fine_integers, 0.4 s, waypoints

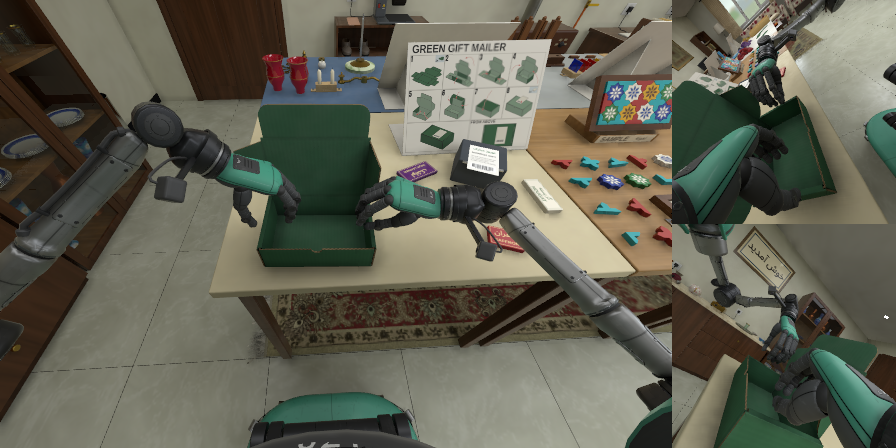R 449 -81 905, 13 68 -72, 14 71 69, 7, tips 16 36 124, 21 57 126, 4 57 125, -12 56 122, -27 58 109. L 453 102 919, 0 1 -100, -20 98 1, 51, tips 14 -14 124, 21 -80 125, 4 -80 125, -12 -81 122, -27 -82 109. Base. Head -3 43. Camera 140 -4 1281, 63 -4 -77, -5 -100 1
44871,-8150,90468,2795,28436,11416,673,1550,3553,12435,2092,5708,12562,423,5745,12538,-1247,5578,12164,-2734,5777,10925,45324,10171,91910,3077,-31245,-157,5116,1446,-1382,12434,2092,-8005,12512,390,-7991,12526,-1246,-8071,12160,-2729,-8229,10884,0,0,0,-515,7517

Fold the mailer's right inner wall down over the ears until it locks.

44786,-8272,87501,2752,28423,11456,0,1454,4199,12445,2092,5108,12560,423,5088,12540,-1246,5130,12162,-2731,5330,10923,45322,10208,91887,3112,-31262,-154,5155,1458,-1391,12433,2086,-7904,12515,394,-7929,12522,-1239,-7934,12167,-2765,-8192,10884,-11,-8,5,-494,7527
